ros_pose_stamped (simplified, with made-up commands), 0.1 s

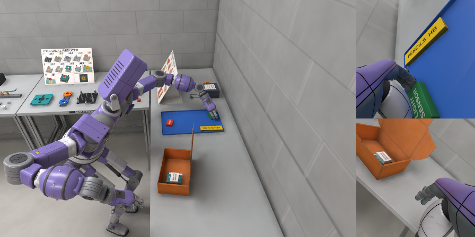R 349 -402 152, 0 0 -100, 87 50 0, 96, tips 15 -12 123, 24 106 124, 6 106 126, -10 40 66. L 588 510 22, 32 25 -91, -61 79 0, 65, tips 15 -7 124, 24 -87 126, 6 -87 125, -10 -41 58. Base. Camera 700 -898 1093, -20 76 -62, 97 26 0
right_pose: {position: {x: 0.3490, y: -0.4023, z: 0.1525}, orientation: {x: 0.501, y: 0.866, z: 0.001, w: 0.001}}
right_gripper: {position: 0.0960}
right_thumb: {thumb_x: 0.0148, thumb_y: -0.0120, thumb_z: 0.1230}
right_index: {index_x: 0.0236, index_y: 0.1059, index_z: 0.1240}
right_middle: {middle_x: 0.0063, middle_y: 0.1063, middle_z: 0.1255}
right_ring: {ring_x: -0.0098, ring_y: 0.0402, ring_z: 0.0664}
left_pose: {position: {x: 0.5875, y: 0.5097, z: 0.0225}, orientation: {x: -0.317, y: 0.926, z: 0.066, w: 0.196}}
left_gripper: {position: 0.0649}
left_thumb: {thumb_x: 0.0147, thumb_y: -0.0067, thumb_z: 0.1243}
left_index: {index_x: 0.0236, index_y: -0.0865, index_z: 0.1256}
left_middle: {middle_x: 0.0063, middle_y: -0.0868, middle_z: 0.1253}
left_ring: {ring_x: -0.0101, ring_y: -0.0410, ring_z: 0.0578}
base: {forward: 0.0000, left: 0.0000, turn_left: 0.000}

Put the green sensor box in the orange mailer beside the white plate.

right_thumb: {thumb_x: 0.0148, thumb_y: -0.0122, thumb_z: 0.1234}
right_index: {index_x: 0.0237, index_y: 0.1053, index_z: 0.1242}
right_middle: {middle_x: 0.0064, middle_y: 0.1059, middle_z: 0.1254}
right_ring: {ring_x: -0.0095, ring_y: 0.0402, ring_z: 0.0671}
left_pose: {position: {x: 0.5875, y: 0.5097, z: 0.0245}, orientation: {x: -0.316, y: 0.926, z: 0.066, w: 0.196}}
left_gripper: {position: 0.0500}
left_thumb: {thumb_x: 0.0158, thumb_y: -0.0255, thumb_z: 0.1232}
left_index: {index_x: 0.0228, index_y: -0.0766, index_z: 0.1252}
left_middle: {middle_x: 0.0056, middle_y: -0.0786, middle_z: 0.1243}
left_ring: {ring_x: -0.0101, ring_y: -0.0419, ring_z: 0.0561}
